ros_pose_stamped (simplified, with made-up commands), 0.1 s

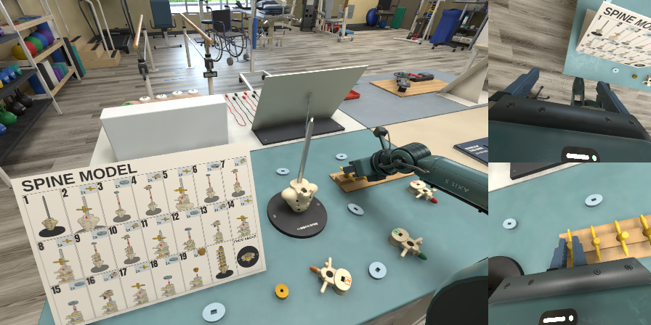R 540 -520 61, 70 0 -71, 1 -100 0, 12. L 361 298 380, 0 0 -100, 0 -100 0, 110. Base. Head -18 38. Camera 111 -27 525, 75 -24 -62, -31 -95 0
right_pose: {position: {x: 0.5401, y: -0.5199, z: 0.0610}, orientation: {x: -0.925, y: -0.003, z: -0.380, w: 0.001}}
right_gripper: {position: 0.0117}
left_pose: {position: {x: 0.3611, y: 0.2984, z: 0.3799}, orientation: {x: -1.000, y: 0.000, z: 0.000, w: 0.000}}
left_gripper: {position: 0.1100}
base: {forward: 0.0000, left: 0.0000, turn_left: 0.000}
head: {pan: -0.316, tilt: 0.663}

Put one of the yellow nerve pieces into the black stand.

right_pose: {position: {x: 0.5389, y: -0.5175, z: 0.0874}, orientation: {x: -0.924, y: -0.013, z: -0.382, w: 0.004}}
right_gripper: {position: 0.0000}
base: {forward: -0.0002, left: 0.0000, turn_left: 0.000}
